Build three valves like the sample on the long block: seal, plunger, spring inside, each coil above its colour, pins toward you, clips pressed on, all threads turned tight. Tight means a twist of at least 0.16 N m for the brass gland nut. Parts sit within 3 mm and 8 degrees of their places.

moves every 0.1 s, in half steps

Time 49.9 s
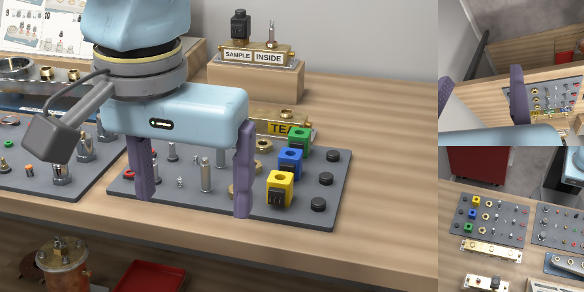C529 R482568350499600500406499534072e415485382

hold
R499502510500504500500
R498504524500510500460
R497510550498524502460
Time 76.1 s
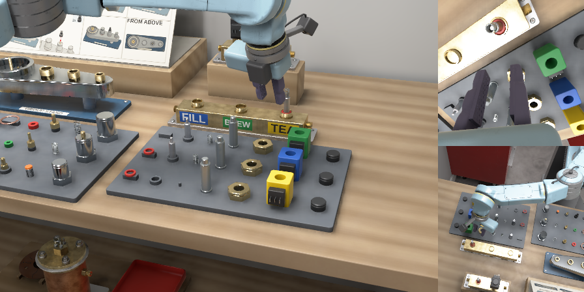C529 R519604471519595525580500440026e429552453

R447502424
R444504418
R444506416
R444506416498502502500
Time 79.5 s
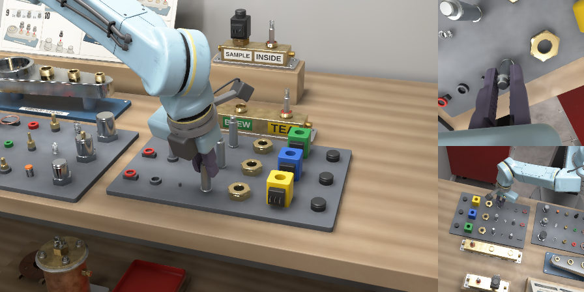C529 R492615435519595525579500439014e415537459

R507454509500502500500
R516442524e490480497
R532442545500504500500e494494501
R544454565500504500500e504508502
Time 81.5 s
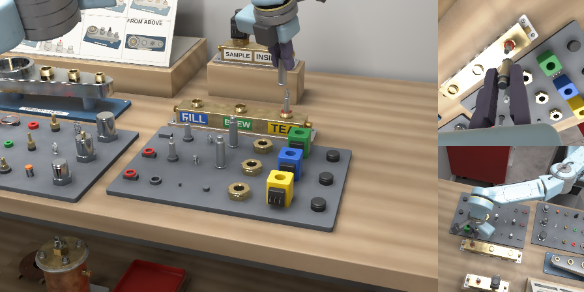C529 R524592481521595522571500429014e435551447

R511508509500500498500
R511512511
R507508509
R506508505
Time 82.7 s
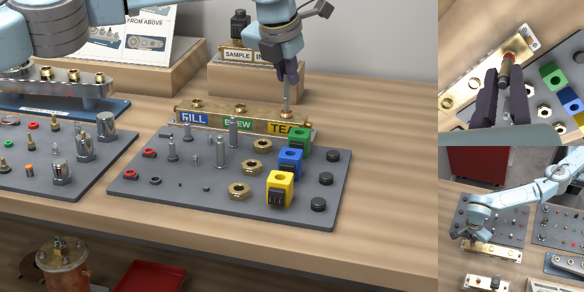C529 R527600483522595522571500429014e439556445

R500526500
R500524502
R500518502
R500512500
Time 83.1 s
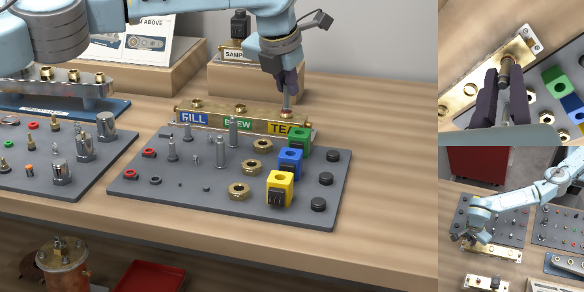C529 R527605483522595522571500429014e438559446

R500510498
R500510500
R500510500
R500508500
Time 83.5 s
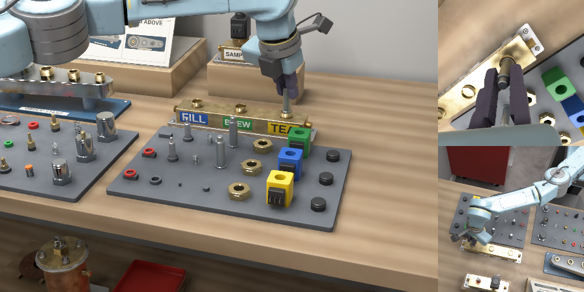C529 R527607483522595522571500430014e438559446

R500510500
R500508500
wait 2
R500504500
R500502500500500500510
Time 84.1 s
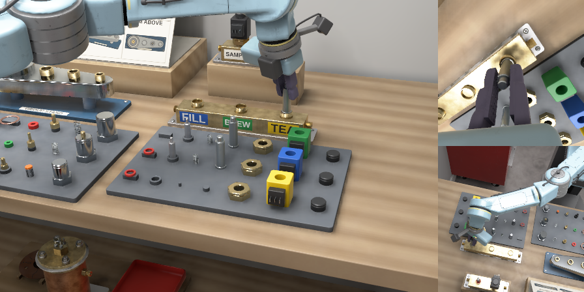C529 R527607483522595522571500429014e438559446

R500502500500500500509
hold
hold
R500498498e498506502
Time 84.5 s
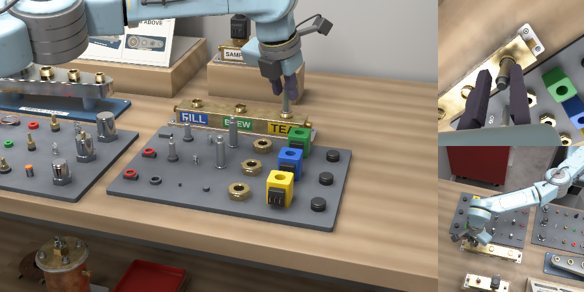C529 R527607483522595522571500429023e438559446

R495494489
R486492477500500500519
R476494457
R470500441500502500500
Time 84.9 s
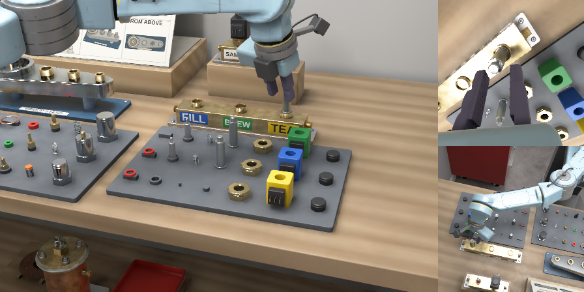C529 R524606478523595522571500430032e432556451

R467508426
R468514414498504502500e466478523
R467520404e474482516
R467520404500504502500e485478507
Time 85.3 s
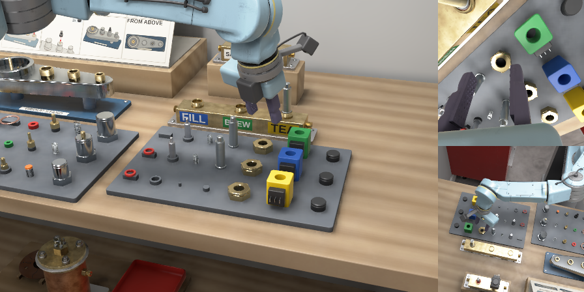C529 R518608463523595522570500428042e425551457

R467520404500504502500e490476501
R470520402500504500500e496476496
R469522404500504500500e503482492
R471524409500504502500e509488489
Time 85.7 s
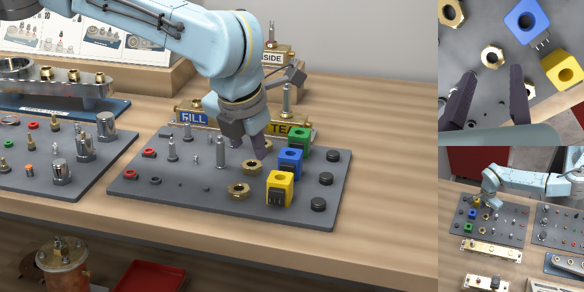C529 R509613439523595522567501426042e423546456

R475522427
R483520448
R491512471
hold
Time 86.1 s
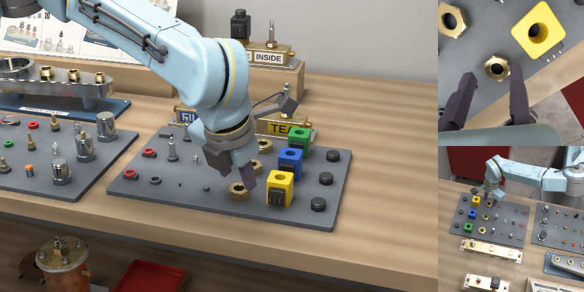C529 R505617428523595521567501426042e425544454

hold
hold
R500500500
R500502500
R500512500
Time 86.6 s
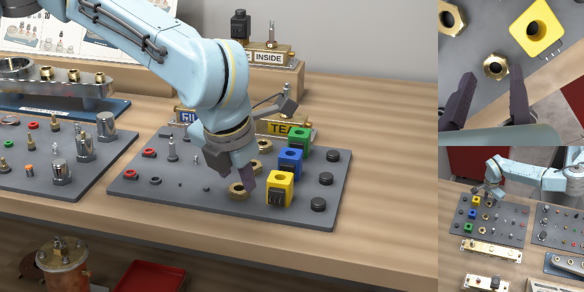C529 R505617427522595521567501426042e425544454

R500520502
R498522504
R498518504
R498510504
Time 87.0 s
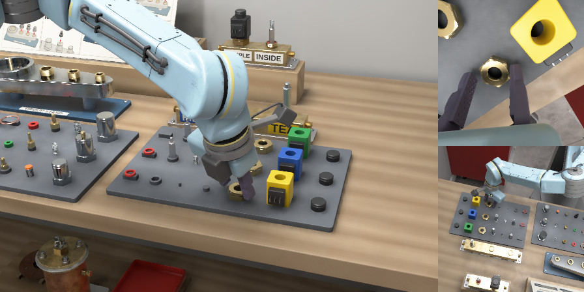C529 R505621428522595521567501426042e426547455

R498506502
R498502502
hold
R500500500500500500481
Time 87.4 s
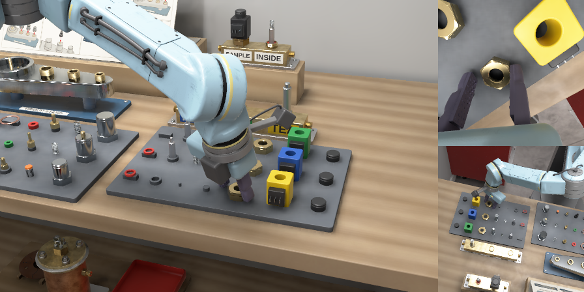C529 R505622428522595521567501426042e425547455

hold
hold
hold
hold
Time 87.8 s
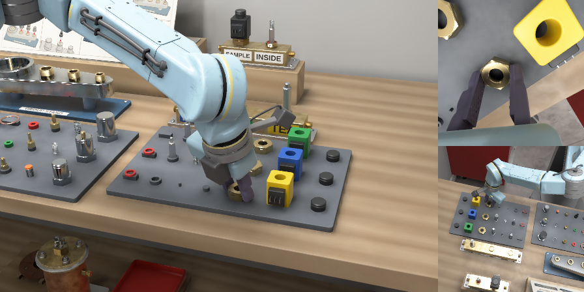C529 R505622428522595521567501426031e426547455

hold
hold
R500500500500500500490
hold
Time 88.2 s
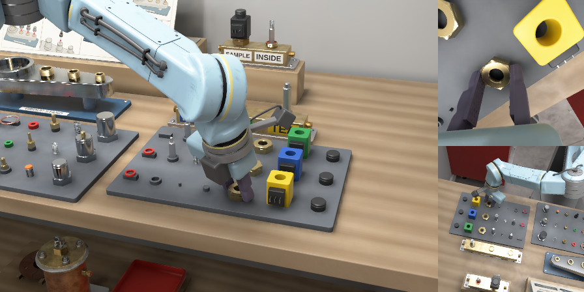C529 R505622428522595521567501426030e426547455

hold
hold
hold
R502488504
R503476512
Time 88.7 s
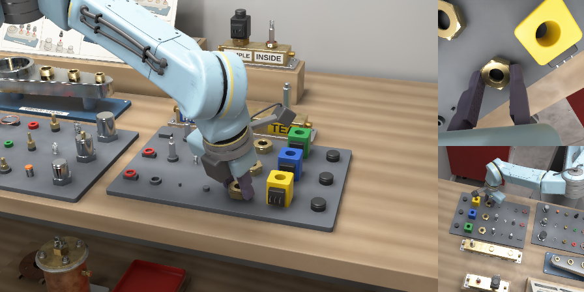C529 R505621429522595521567501426030e425547455

R513466535
R522462561
R530460579e489508511
R532460586e493514509
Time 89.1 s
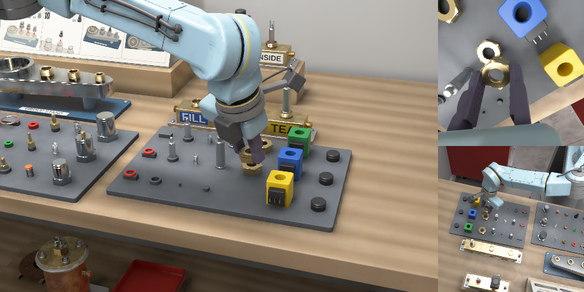C529 R510612443522595521567501426030e423546456

R533462588500498500500e500514504
R533458590
R533460590500498498500
R533462588500498498500
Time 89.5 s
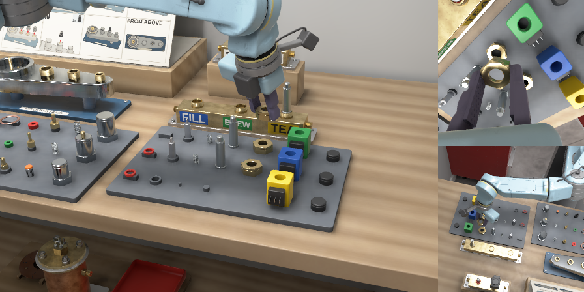C529 R518604462522595521568500426030e424548456

R532462584
R529466573
R521474554502498500500
R513486533
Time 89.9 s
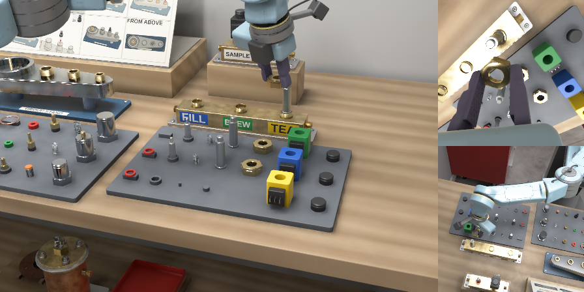C529 R523597476522595521568501427030e431551451

R507494515
hold
hold
hold
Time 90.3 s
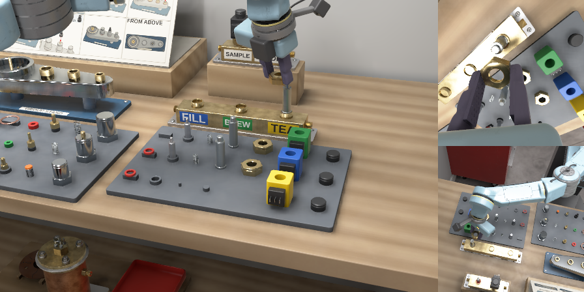C529 R523597477522595521568501427030e432551450

R509502507
R517504514502500500500
R519508514
R513510513
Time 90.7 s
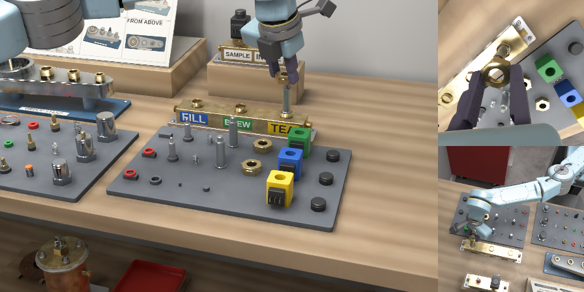C529 R527598480522595522568501427030e437554447

R509514509
R506516505
R502518504
R500520502
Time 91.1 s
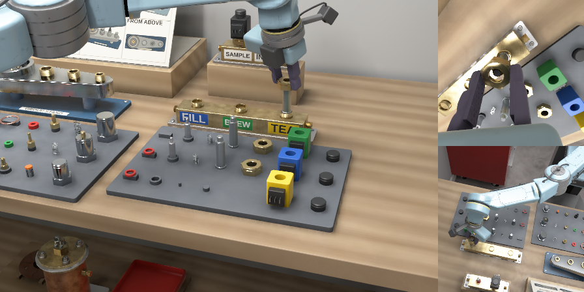C529 R528602481522595522568502427030e439557445

R500520500
R500520500
R500526500
R500532500
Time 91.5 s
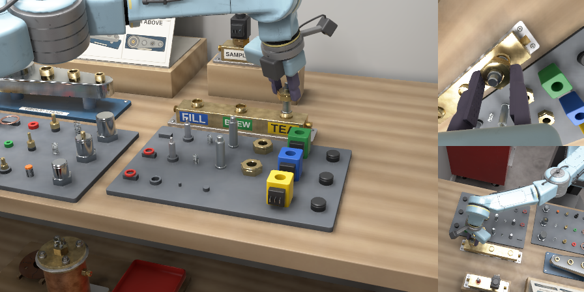C529 R528606481522595522568501427030e438559446

R500532500
R500528500e495522506
R500522498
R500514500
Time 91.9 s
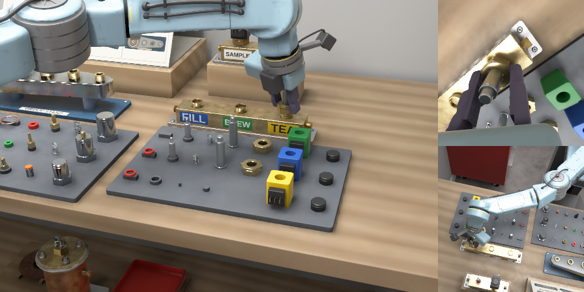C529 R528613481522595522568501427030e438563447

R500508500
R500506500
hold
hold
R498504498500522500500
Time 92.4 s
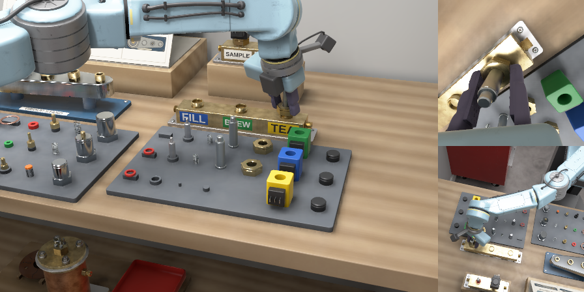C529 R527613481522595522567502426030e438563447

R496504496500540500500
R496504498500536500500
R498504498500524500500
R498504498500526500500
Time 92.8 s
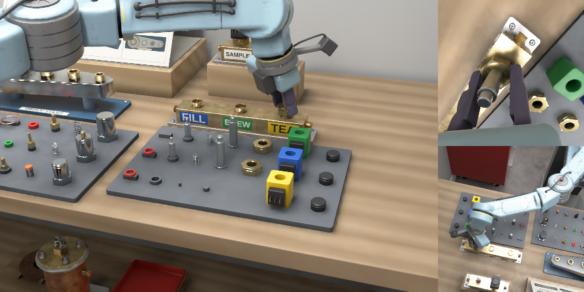C529 R527613480526595517549501413030e435564450

R496504498500530500510
R498504498500522498507
hold
R500500502500502500500
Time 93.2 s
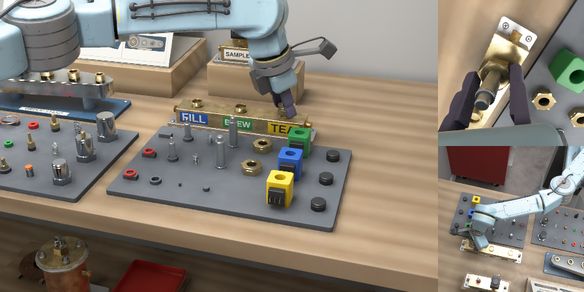C529 R526614480529595512536501407038e433565452

R504498500500498500500
R520496500503488494500
R536494500503480488500
R523496512505474486500
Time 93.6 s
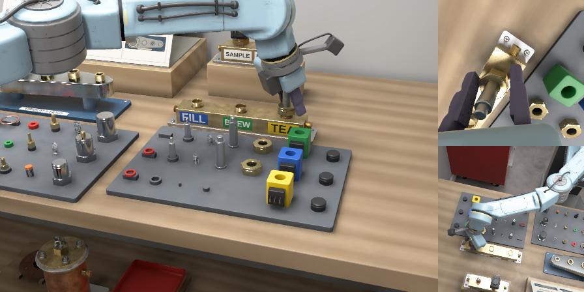C529 R531613480533593517545500411038e436565449

R495498526507474487500
R475498512507476489500
R463498488507480491500e445472545
R460500478507484493500e448474539
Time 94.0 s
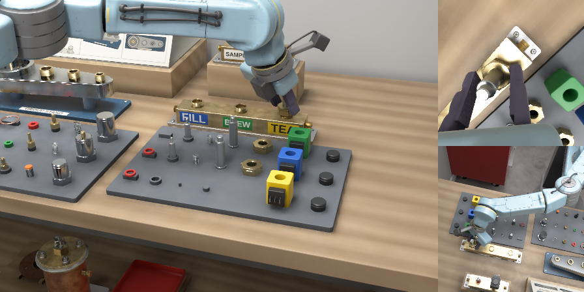C529 R527613480537589527559500419038e428561456

R484502474504490496500
R512500483
R540500506
R543500530
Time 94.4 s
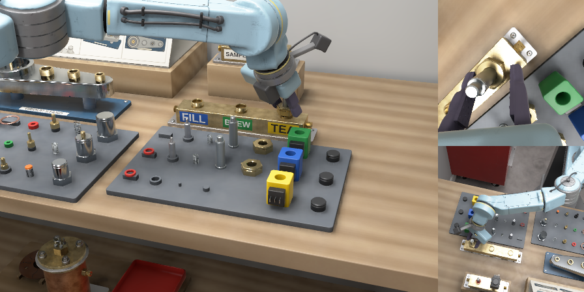C529 R530613480536588530562501422039e429560455

R521500530
R492502519500502500500
R462500498
R454500473
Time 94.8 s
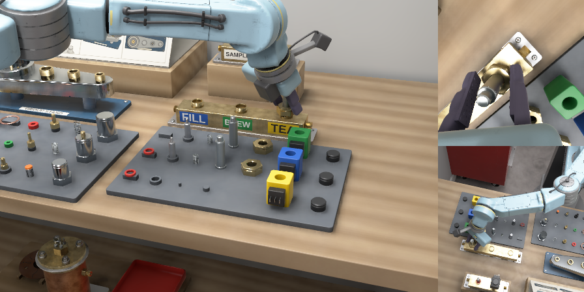C529 R527613481537588529562500421038e429561455

R473500469e470484521
R506500479e509502495
R538502502e539522472
R546500527
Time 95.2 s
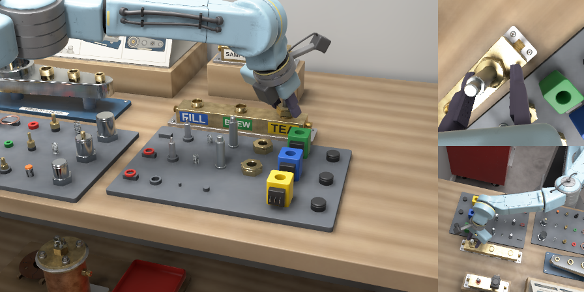C529 R529613480536588530562501422039e429561455

R525500531
R494500521
R466500501
R454500473
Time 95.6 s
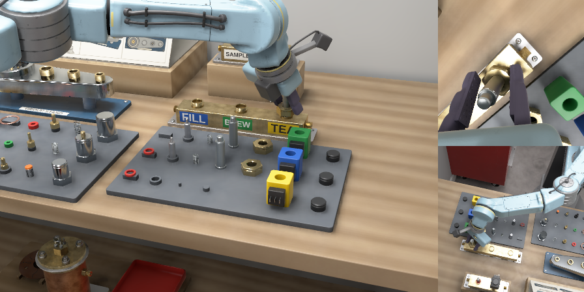C529 R528613481537588529562500421038e430562455

R469500467
R502500478
R536500500
R546500527
